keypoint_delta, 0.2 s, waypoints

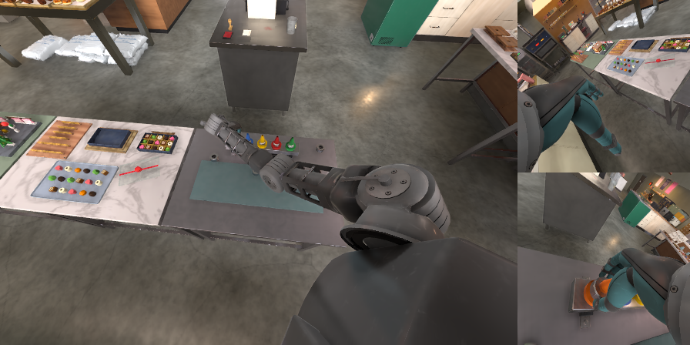R -137 734 609, 0 100 0, 53 0 85, 45, tips 15 16 124, 24 75 126, 6 75 125, -10 43 56. L -487 382 -119, 0 100 0, 86 0 -50, 96, tips 15 12 123, 21 -106 124, 4 -106 125, -13 -107 122. Base. Head -60 62. Camera 819, 0 88 47, 100 0 0

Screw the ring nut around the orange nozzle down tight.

R501500500552501487449501511t500498500i499503500m501503500r500498509 L500500500 B500500500 E504499
